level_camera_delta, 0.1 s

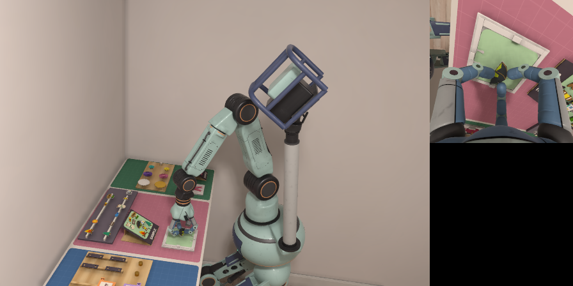R -34 972 1151, 1 100 0, -98 1 18, 24, tips 0 -21 132, 16 10 132, -17 10 133. Base. Camera 1004, 5 43 90, 99 -11 0

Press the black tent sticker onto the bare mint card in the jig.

R500500500500500500496t500502499i500499500m502499499 B500500500
